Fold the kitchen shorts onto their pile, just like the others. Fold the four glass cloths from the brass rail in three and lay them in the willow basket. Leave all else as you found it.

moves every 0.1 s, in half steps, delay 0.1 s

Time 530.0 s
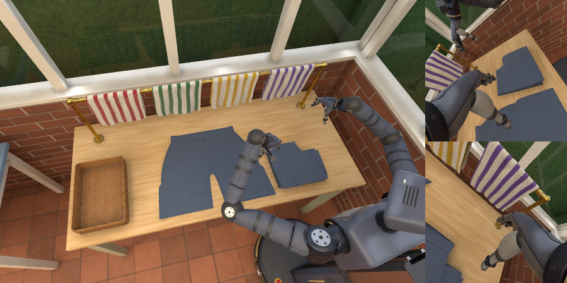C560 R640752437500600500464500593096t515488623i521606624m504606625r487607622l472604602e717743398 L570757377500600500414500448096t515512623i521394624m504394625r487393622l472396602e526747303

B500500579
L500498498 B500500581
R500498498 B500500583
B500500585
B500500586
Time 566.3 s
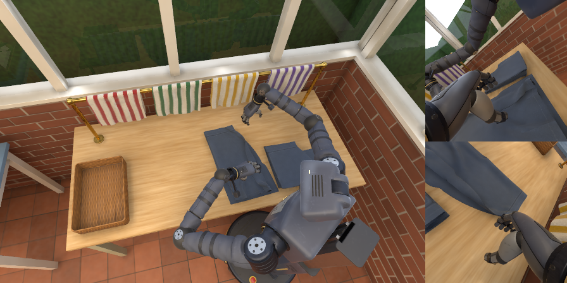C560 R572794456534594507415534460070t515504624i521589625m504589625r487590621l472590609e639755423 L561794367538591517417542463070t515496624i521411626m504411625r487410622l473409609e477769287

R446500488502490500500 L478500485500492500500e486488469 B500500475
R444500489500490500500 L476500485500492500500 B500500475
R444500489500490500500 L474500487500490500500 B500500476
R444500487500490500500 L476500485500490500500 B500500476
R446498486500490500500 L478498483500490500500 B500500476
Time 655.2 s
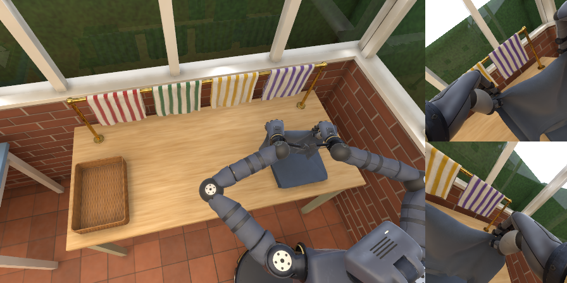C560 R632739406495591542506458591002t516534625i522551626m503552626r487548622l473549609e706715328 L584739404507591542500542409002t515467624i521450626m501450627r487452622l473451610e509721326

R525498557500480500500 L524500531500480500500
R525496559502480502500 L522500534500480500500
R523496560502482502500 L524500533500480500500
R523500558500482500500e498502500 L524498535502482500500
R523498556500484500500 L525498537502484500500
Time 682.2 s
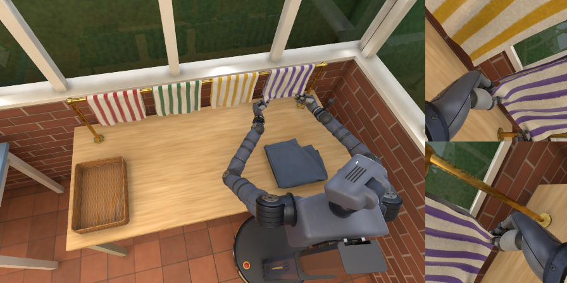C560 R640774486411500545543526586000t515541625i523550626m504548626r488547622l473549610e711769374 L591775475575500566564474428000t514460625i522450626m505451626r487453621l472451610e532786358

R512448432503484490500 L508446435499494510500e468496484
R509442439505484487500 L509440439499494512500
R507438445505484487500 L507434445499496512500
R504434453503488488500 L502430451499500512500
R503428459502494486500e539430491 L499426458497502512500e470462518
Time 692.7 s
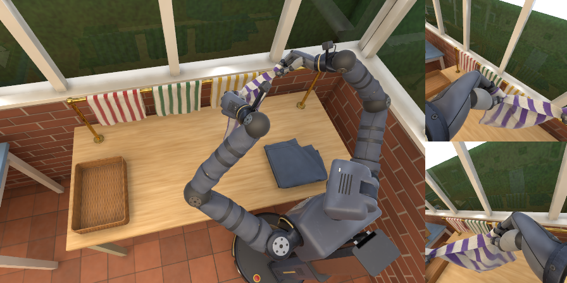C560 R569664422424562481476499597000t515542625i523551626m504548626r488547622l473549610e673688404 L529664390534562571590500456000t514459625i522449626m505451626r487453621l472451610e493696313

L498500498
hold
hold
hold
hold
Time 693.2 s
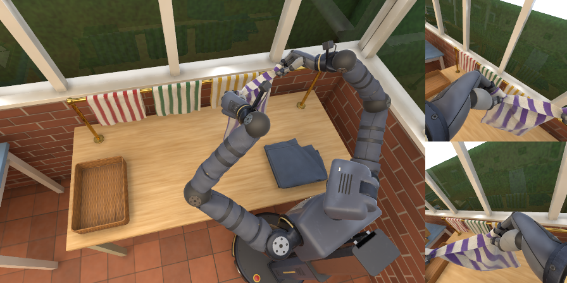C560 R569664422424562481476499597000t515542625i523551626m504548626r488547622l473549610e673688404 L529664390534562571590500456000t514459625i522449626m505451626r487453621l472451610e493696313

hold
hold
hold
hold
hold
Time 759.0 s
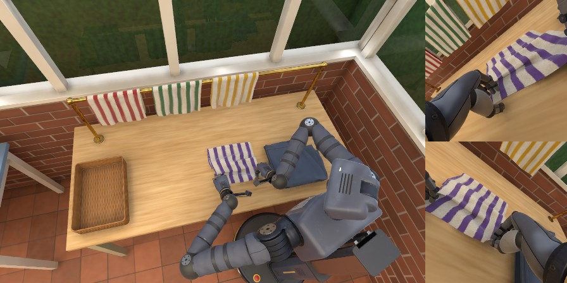C560 R571806372490599504480494598000t514537625i517552626m505548625r487547622l473549609e626741409 L524815362497597523524523406029t515475624i521432625m504431626r488431622l473429610e487762261

Lt500506501
hold
Lt500506500
hold
hold
hold
Lt499505501
hold
R500500500
hold
hold
Lt500505501
hold
Lt500504501
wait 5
L500506500498500500500
L500506500494500499500
R500502500 L500506502492500499500
L500506504490500497500
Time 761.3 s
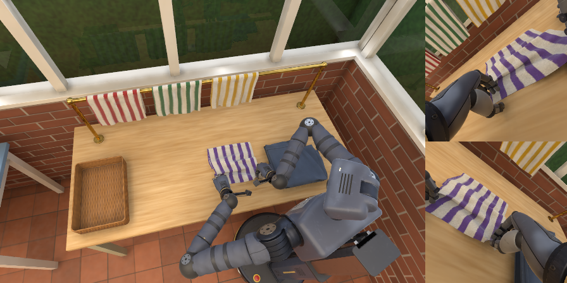C560 R571807372490599504480494598000t514537625i517552626m505548625r487547622l473549609e626742409 L524815362498598519524519405028t515475625i521432625m504431626r488431622l473429610e487762262

R500504500 L500506504488502497500
L500504504486502498500
R500504500 L500504504484502498500
R500504500 L500502502484502498500t500503500
R500506500 L500504502485502496500
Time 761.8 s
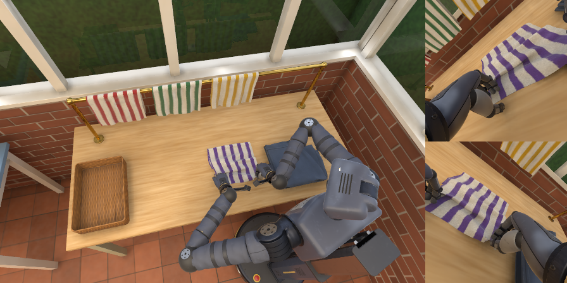C560 R571808372490599504480494598000t514537625i517552626m505548625r487547622l473549609e626742409 L524815363500600506523506403031t515477625i521432625m504431626r488431622l473429610e486762268

R500506498 L500502502485504496500t500501500
R500506496498500500500 L498502500486504498500t501499500
R501508494e496500498 L498502498490502497500t501497500
R505510487496500498500 L501502490494500499500m499500500
R505508477496500498500 L503502477
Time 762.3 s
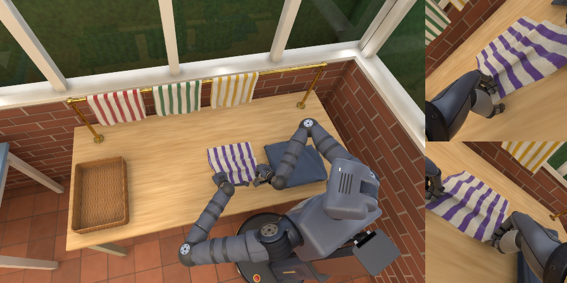C560 R572810370491600501480497598000t514537625i517552626m505548625r487547622l473549609e625743408 L524816361503600496521495402029t515476625i521432625m504432625r488431622l473429610e485761271

R506508469496500498500 L504502467i499500500
R508510465496500498500 L505502461
R506508467496500500500 L506502463
R506508469 L504502465
R506506469e478510487 L504502467
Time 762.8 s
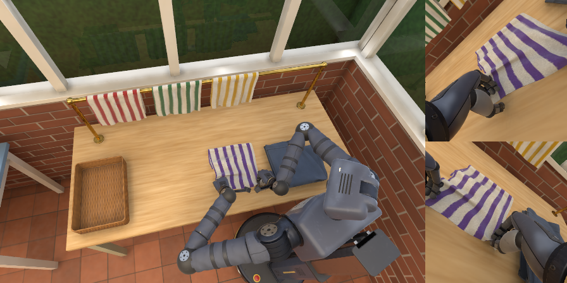C560 R573812362491600499480500598000t514537625i517552626m505548625r487547622l473549609e622748406 L525816353503600496521495402029t515475625i521431625m504432625r488431622l473429610e485758263

R507506471500500498500 L504502467i500501500
R505504473 L504502469m501500500
R505504477 L505502473
R504502481 L504502481
R505502487 L503502488i501500500
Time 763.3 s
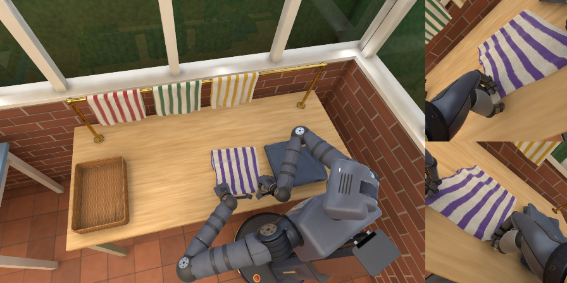C560 R575813355492600499480500598000t514537625i517552626m505548625r487547622l473549609e617751402 L527816346503600496521495402028t515475625i521432625m504432625r488431622l473429610e485754258

hold
R500500498 L500502496
hold
L500502500
Rm500495497r500501500 Lt500503500i500496501m499495501r500496500l500496500
R502496498t503513495i503495498m499504500r499509501l497508502 L500496500t500512499i500485500m499485500r500488500l500488500
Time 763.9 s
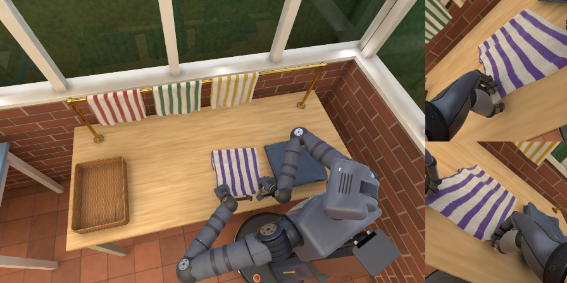C560 R575813355492600498480500598000t514537625i517552626m505548625r487547622l473549609e616752402 L527816345503600496521495402028t515475625i521432625m504432625r488431622l473429610e485754257

R502492496t502491499i503513501m499521501r498523502l497519502 L500490500t500513500i499481500m499481500r500488500l500488500
R501490494t501476500i503527500m499532500r499528501l500532500 L500486502r500491500
R501488492t500471500i502529499m500527500r500525499 L500484502i500497500m500497500r500496500l500496499
R501488492t500480500m500516499r502514498l502515498 L500484500i500503500m501503500
R501490494t500492499r502508498l501507499 L500484500
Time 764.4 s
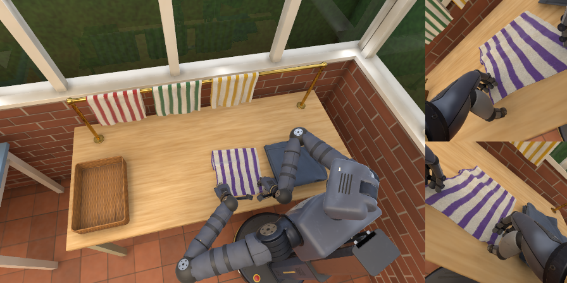C560 R575810353492600499479500598053t515513624i521580625m504580626r486579622l472582610e615752401 L527812345503600495521495402058t515489625i521416626m504416625r488418622l473415609e484753257

R503490494t500499500i500502500 L500484500
R503490494 L500484502m500501500
R504488502r500501500 L499486508500502500500
R505486509500502500500e503484506 L498486514502504500500
R506482519502504500500e505474511 L497484525504504498500
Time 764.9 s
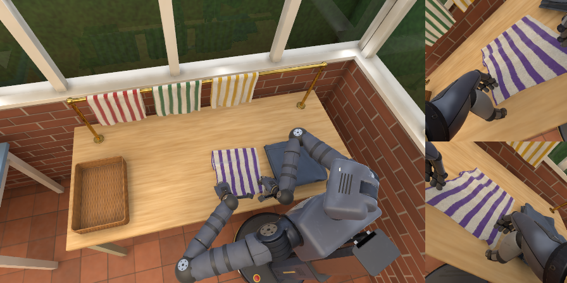C560 R576807353492600499480500598056t515511624i521582625m504582625r488583621l472585610e615750401 L526808347503600496519495402056t515489625i521418625m504418625r488418622l473415609e484752258

R507478525504506498500e506466513 L496480535508506497500
R506476534504508498500e512466515 L495480541510508499500
R505478538504510498500e518468518 L493482545508508499500e493500525
R501486542504508498500e516460518 L492488547508506499500e495504527
R495494543502506498500e514452514 L492492547506504499500
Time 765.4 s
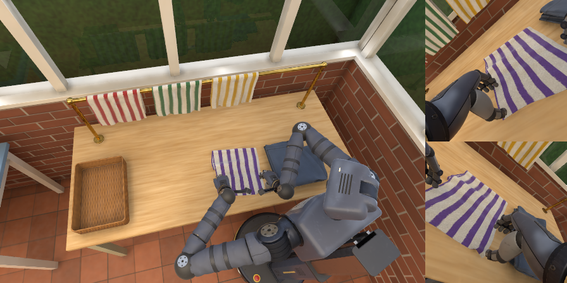C560 R577802361493600502486497599056t515511624i521582625m504582625r488583621l472585610e618741405 L525804357504600502514501401056t515489625i521418625m504418625r488418622l473415609e483752263

R491498545e522460515 L491498545
R490502548 L489502546
R490508550 L491504545
R492512549 L491506543
R492514547 L491508539502500500500
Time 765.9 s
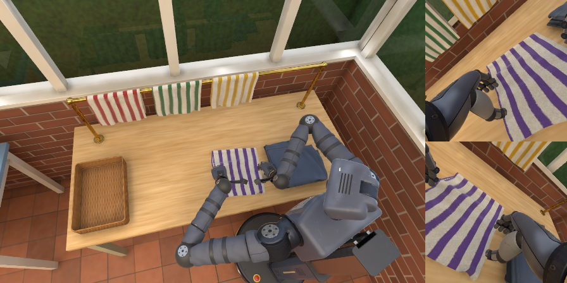C560 R575803375494600502488497599056t515511624i521582625m504582625r488583621l472585610e626735410 L522804370505600503513503401056t515489625i521418625m504418625r488418622l473415609e483757273

R491516543 L492510533
R492514533502500500500 L495510525
R495510523e506492503 L498508516
R499506512e504496502 L499504508
R500502504e502496502
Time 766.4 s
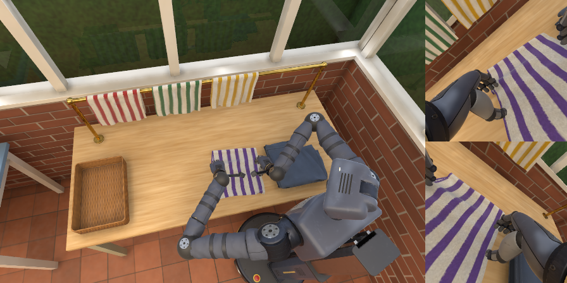C560 R573806383495600503488496599056t515511624i521582625m504582625r488583621l472585610e630734412 L521807376505600504512504401056t515489625i521418625m504418625r488418622l473415609e484760278

hold
hold
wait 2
R500500498
hold
hold
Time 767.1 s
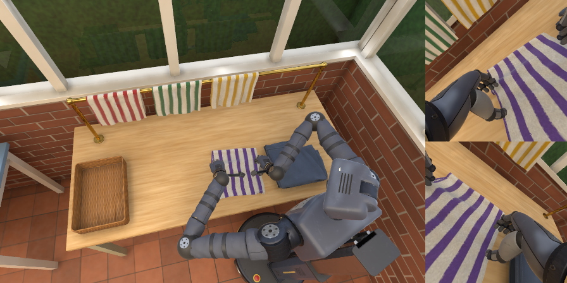C560 R573807383494600503488496599056t515511624i521582625m504582625r488583621l472585610e630734412 L521806376505600504513504401056t515489625i521418625m504418625r488418622l473415609e484760278

hold
R500504500 L502504500
R500508500 L502510500
R500514498500502502500 L500516502500502498500
R500520498 L500518504502502498500
R500524498500502504500 L500522504502502498500
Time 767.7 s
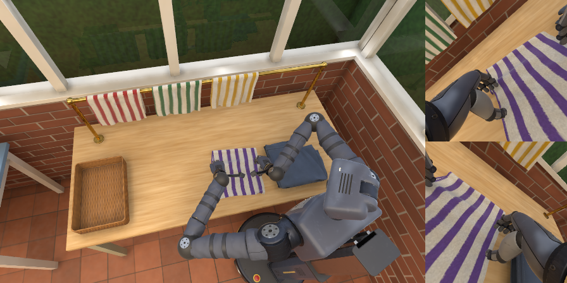C560 R573809382494600503489496599056t515511624i521582625m504582625r488583621l472585610e630736411 L521809377506600505512504401056t515489625i521418625m504418625r488418622l473415609e484761278

R502526498500502504500 L502526504502502498500
R502524498502502504500 L502526502502502498500
R502522500502502502500 L502522502502502498500
R500516500500502502500 L500516502502502498500
R500510500 L500510502
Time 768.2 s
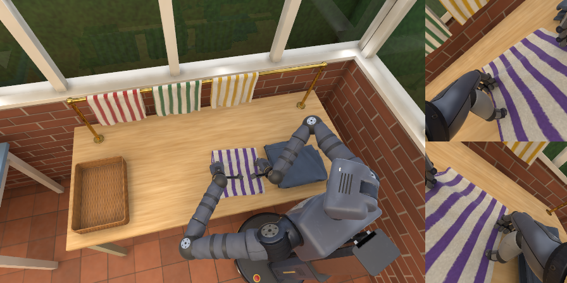C560 R573815382491600504491495599056t515512624i521582625m504582625r488583621l472585610e629741410 L521815377508599506510505401056t515489625i521418625m504418625r488418622l473415609e485763277

R500506500 L500506500
hold
hold
Rt501504500i500496500m500496500r500496500l500497500 Lt500496500i500504500m500504500r500504500l500506500
R500506500502500500500t501505500i500495500m500495500r500495500 L500508500i500505500m500505500r500505500
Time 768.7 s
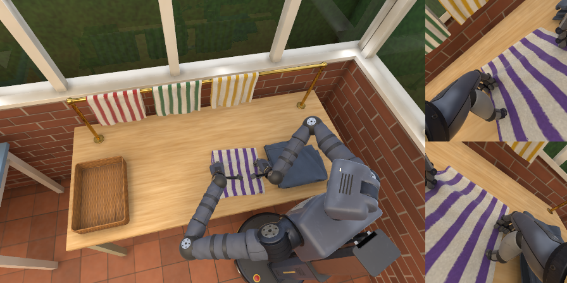C560 R573816382491599504491495600053t515512624i521580625m504580625r488581621l472583610e630741411 L522815377508599506510505401054t515489625i521420625m504420625r488419622l473418609e486763277

Ri500495500m500495500r500495500l500497499 L500508500502500500500i500505500m500505500r500505500l500506500
R500506502504502500500t500505500i500495500m500495500r500495500l500497499 Lt500496500i500505500m500505500r500505500l500506500
Ri500495500m500495500r500495500l500496500 L498508502502500500500t501495500i500505500m500505500r500505500l500506500
Ri500495500m500495500r500495500l500494500 Li500505500m500505500r500505500l500506500
Rt501500500i500495500m500495500r500495500l500494500 L498508502502500500500i500505500m500505500r500505500l500506500
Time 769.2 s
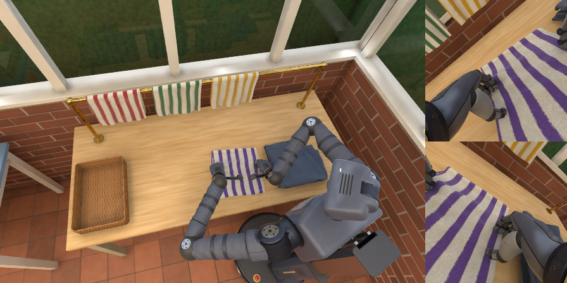C560 R573816382490599505492494600043t514515624i521573625m504572625r488573621l472577609e629741410 L522815377508599507509506401045t515488625i521427625m504427625r488427622l472427609e486763277

Ri500495500m500495500r500495500l500495500 Lt500494500i500505500m500505500r500505500l500506500
R500506502504500500500i500495500m500495500r500496500l500494500 Li500505500m500505500r500505500l500505500
Ri500495500m500495500r500495500l500494500 L498508500504500500500t500494500i500505500m500505500r500505500l500505500
Ri500495500m500495500r500496500l500495500 Lt500493500i500505500m500505500r500505500l500505500
Ri500495500m500495500r500496500l500495500 Li500506500m500505500r500505500l500505500
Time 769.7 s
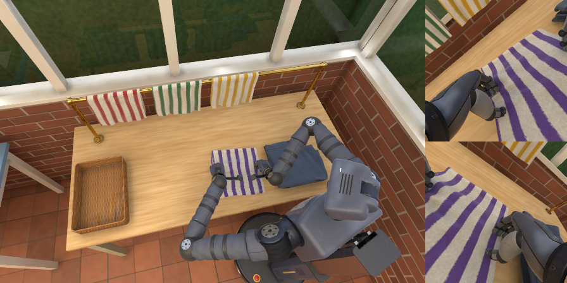C560 R573815382490599506492493599036t515514624i521565625m504565625r488566621l472568609e628741410 L522815377509599508509507401034t515484625i521435626m504435625r488435622l472436609e486763276

Ri500495500m500495500r500496500l500495500 Lt500493500i500506500m500505500r500505500l500505500
R500508502504500500500i500495500m500495500r500496500l501495500 L498508502502498502500t500492500i500506500m500505500r500505500l500504500
Ri500495500m500495500r500496500l501495500 Lt500492500i500506500m500505500r500506500l500505500
R500508502i500495500m500495500r500496500l500495500 L500508500502500500500t500492500i500506500m500505500r500506500l500505500
Ri500495500m500495500r500496500l500495500 Lt500492500i500506500m500505500r500506500l500505500
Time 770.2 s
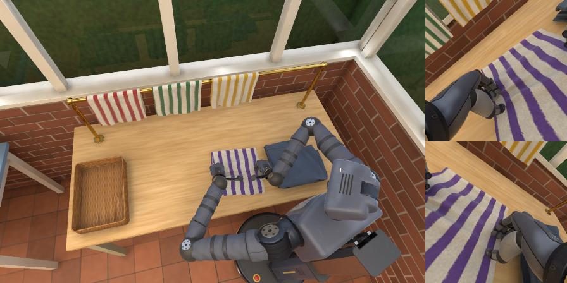C560 R573815382490599507492492599029t515514624i521558625m504558626r488560621l473561609e628741410 L522815377508599509510508401019t515477625i521443626m504442625r488443622l472442609e486764276

Ri500495500m500494500r500495500l500495500 Lt500492500i500507500m500505500r500506500l501505500
Ri500494500m500494500r500495500l500495500 Lt500492499i500507499m500505500r500506500l501505500
Ri500494500m500494500r500495500l500495500 Lt500492499i500507498m500505499r500506500l500505500
Ri500494499m500494500r500495500l500495500 Lt500492499m500506499r500505500l500504500
Rt501509500i500497499m500498499r500492500l500494500 Lm500506500
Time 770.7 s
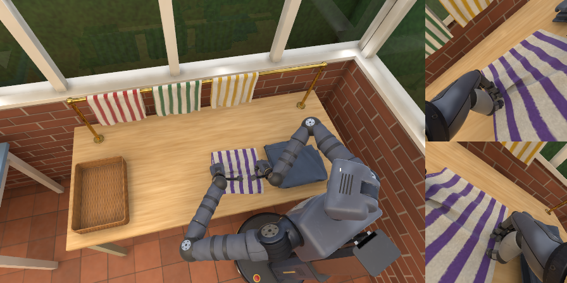C560 R573815382490599507492492599019t515514624i521549625m504548626r488552622l472552609e628741410 L522815378508599510509509401000t516466624i521453624m504449625r487452622l472450609e486764276

Rt501519498i499494497m500497498 Lt500494500m499500500
Rt502528495i499491496m501495497 Lt499494500m500498500
Rt502526494i499491495m501493497 Lt499494500
Rt501519495 Lt499493499
Rt501520495m500497499 Lt499492499i500498501
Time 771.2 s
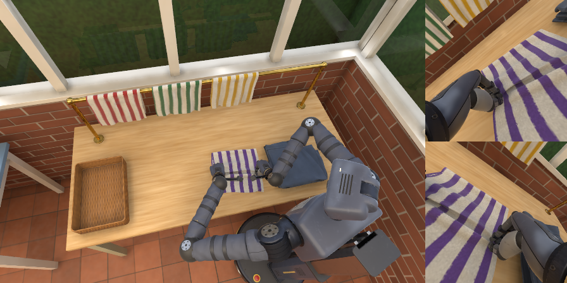C560 R573816382490599508492492599000t516528623i520543623m505543623r488547622l472549609e628742410 L522815377508599510509509401000t515462625i521451625m504448625r487453622l472451609e486764276

Ri500493497 Lt500492499
Lt500492499
Rt501520494 Li500503499
R500504502 Lt500487495i499508497m500504498
R500498504 L498502502t501480491i499512495m500506497
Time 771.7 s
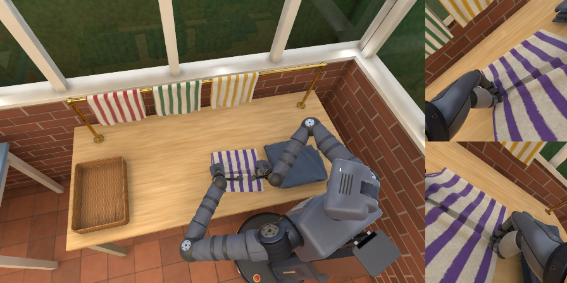C560 R573816382490599508492491599000t516531623i520545624m504543623r488547622l472549609e628742410 L522815377508599510509509401000t516458625i521450626m504448625r487453622l472451609e486764276

R500492504 L498494502t502476489i498514494m500507497
R499482506502500500500e498482502 L497482504502498500500t502478490
R499472506e498476502 L498472504
R498464504504500500500t502519494e500476504 L498464504
R501460506e504478503 L498460504502500502500i503516494
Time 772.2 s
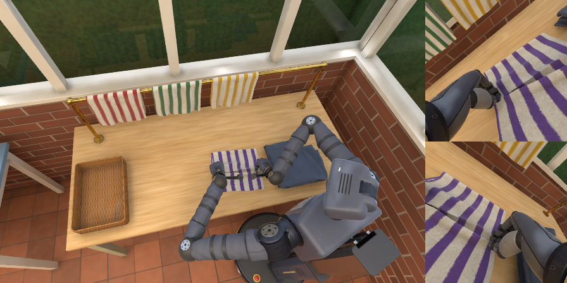C560 R573809383490599510492489599000t515531624i520545624m504543623r488547622l472549609e628738410 L521809379508599511510510401000t512455624i517447626m503450625r487453622l472451609e485762276

R501460508502500500500e507472505 L499460506504500502500
R499462508502500500500 L499460506
R499460506504498500500 L497460504502498500500t502493497i499507497m501501499r500498500l500499500
R499462506 L498462504502498500500t502498500i498502499m501500500r500496499l500496500
R499464506502500500500 L498466504502498500500t502491497i498506497m501502499
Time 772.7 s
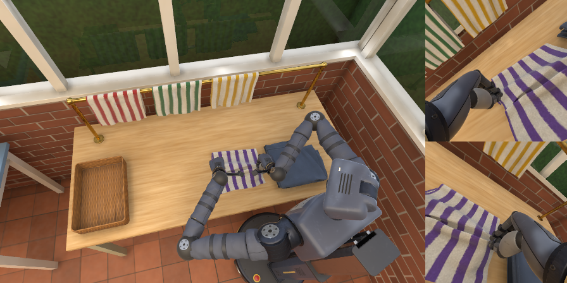C560 R573799385490599512491487599000t515531624i520545624m504543624r488547622l472549609e630731411 L521799380507599513511512401000t514456624i521448626m504450625r488451621l473449609e484759277

R499470506502500502500 L499470506502500500500
R498478504 L498476504502500500500t501498499i500504499m500501500
R500486502 L500484502i500503499
R500492502
Lt500498499m499500500
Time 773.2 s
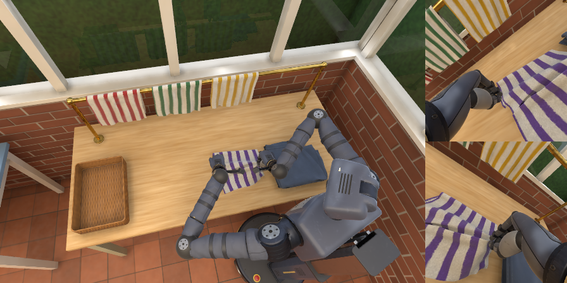C560 R572794386490599513491486599000t515532624i520545624m504543624r488547622l472549609e631728412 L520794381507599514512514402000t515456624i522448626m504450625r487449621l472447609e483757278

R500500500
hold
Lm501501500
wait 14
Li500502499
hold
Lt500497498
hold
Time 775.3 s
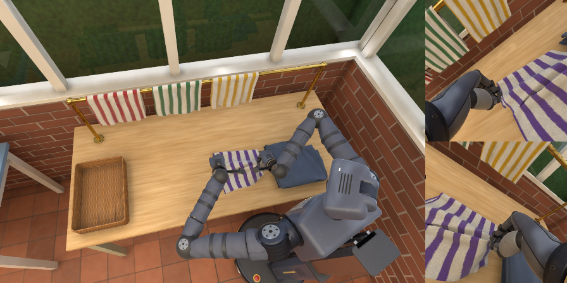C560 R572794386490599513491486599000t515532624i520545624m504543624r488547622l472549609e631728412 L520794381508599514512514402000t514457624i522448626m504450625r487449621l472447609e483757278

R500502500 Lt500498499i500502500m500500499r500499501l500499500
R500506504 L503502496t500507500i501494501m499492500r500492501l499493501
R501512506e502498502 L505506493502498502500t500519501i500484501m499479503r500482501l500487501
R499518510 L507510489502496504500t500525501i500481500m500478501r500478500l500482500
R497524512500498498500 L510514487502496502500i499483500m500485499r500485499l500488500
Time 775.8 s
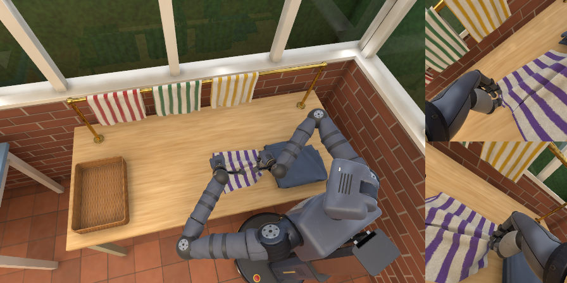C560 R572796388490599513491486599000t515532624i520545624m504543624r488547622l472549609e631728412 L521795380506599516513515402023t515472624i523435627m503433627r487433622l472435610e483758277

R498530514 L512516482502496502500t500510500i499490499m501493498r500492499l500489499
R498534518502498500500 L514518482502494504500t500503500m500497499
R498534518502498500500 L514518480502494504500
R498534518500498500500 L514518480502494504500e503506490
R498534518500498500500 L514518480502494504500t500499500i499501500
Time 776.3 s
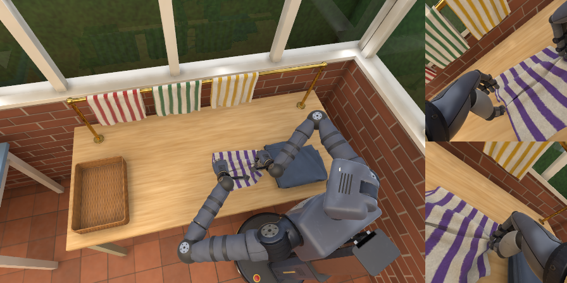C560 R571806393491599513489486598000t515532624i520545624m504543624r488547622l472549609e633733413 L525800374502598519518518403042t515482624i522425626m504426625r487425621l472424609e484760273

R498534516500498500500e504510502 L514516482504494503500
R498530516e502510500 L512516484
R497524512500498500500e504508502 L510514487502496502500
R499518510e504506502 L509510489
R501512506 L507506493500498502500
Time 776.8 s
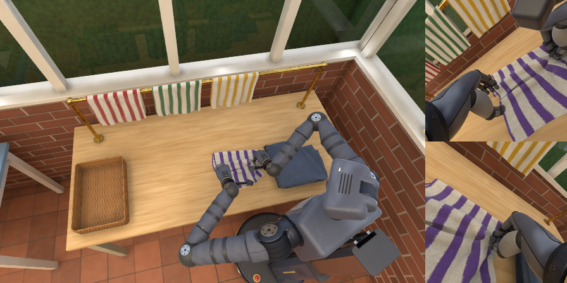C560 R571813396491599513487486598000t515532624i520545624m504543624r488547622l472549609e634735413 L527804371500598521521521404040t515481624i521426626m504426625r487425621l472424609e486763271

R500506504
hold
R500500500500500498500
hold
R500500500
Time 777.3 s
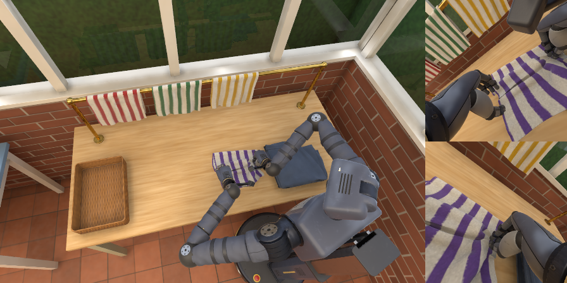C560 R571813396491599513487486598000t515532624i520545624m504543624r488547622l472549609e633735413 L528804370499598521521521404040t515481624i521426626m504426625r487425621l472424609e486763271

Rt502518494i499491496m500499499r500501500l500501500
R500498500t501509497i500502500m500508501r499509501l498506501
R500494500t500496500i501518502m500522502r499521501l497519501
R500492500t500488501i501529503m500527502r500525501l500523500
R500492500t500485502i500525501m500519501r501517500
R500492500i500515499m500512500r501509499l502510499
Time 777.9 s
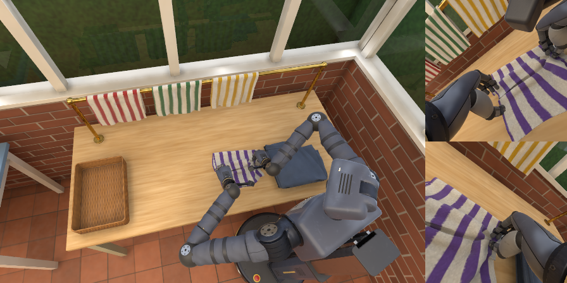C560 R571812396491599513487486598032t515523624i521570627m504569626r487571623l471571610e634735413 L528804371499598521521521404040t515481624i521426626m504426625r487425621l472424609e486763271

R502490500t500496500r500504499l501506499
R502484500l501504500
R500474498l501502500
R500462496
R501456492e502470504
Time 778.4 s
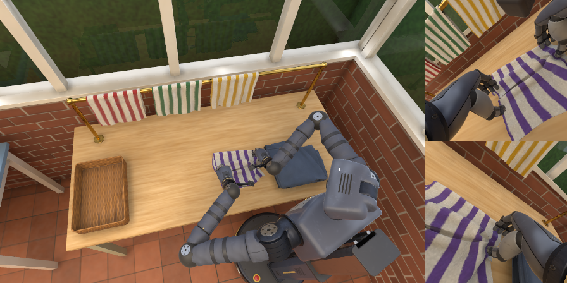C560 R571806396491599513487486598040t515519624i521574625m504574625r487575622l472577609e635732413 L528804371499598521521521404040t515481624i521426626m504426625r487425621l472424609e486763271

R503460488e500474500
R504470481502500500500e492484497
R503486475504496500500e483494494
R500500468508494497500e471504491
R497508462508492497500e460512487
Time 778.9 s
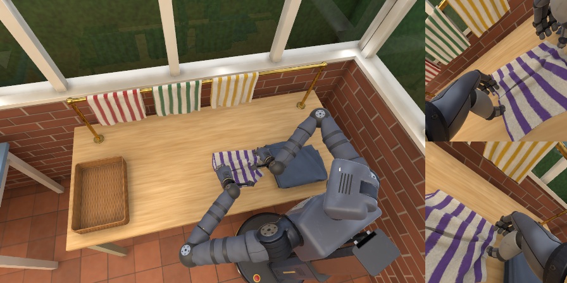C560 R572800392491599515485484598040t515519624i521574625m504574625r487575622l473577609e631728412 L528804371499598521521521404040t515481624i521426626m504426625r487425621l472424609e486763271

R497512460508492497500e460512485
R498512468
R499512478504498500500
hold
hold
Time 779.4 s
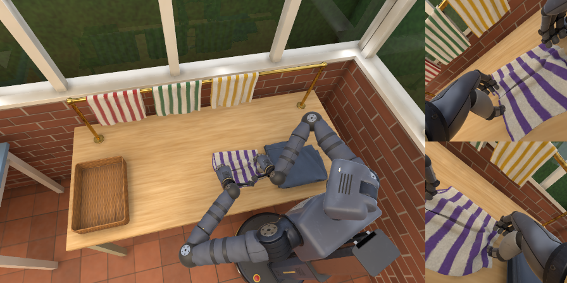C560 R571803384492598520481479596040t515519624i521574625m504574625r487575622l473577609e624731409 L528804371499598521521521404040t515481624i521426626m504426625r487425621l472424609e486763271

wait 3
R500500500
R500502500 L500502500
Re498494498 Le502490498
Re496488497 Le505482495
Re496486497 Le507480495
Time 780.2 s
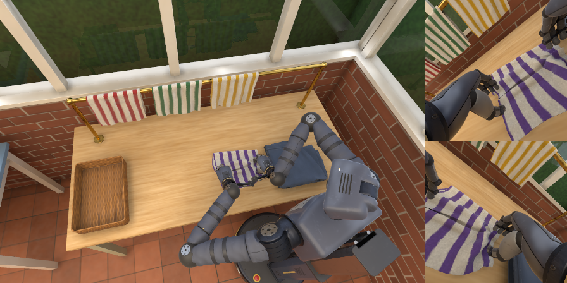C560 R571803384492598520481479596040t515519624i521574625m504574625r487575622l473577609e624730409 L528804371499598521521521404040t515481624i521426626m504426625r487425621l472424609e486761270

Re496488497 Le507480495
Re496488497 Le507478495
Re495486495 Le507476495
Re495486495 Le508476497
Re495486495 Le506478497
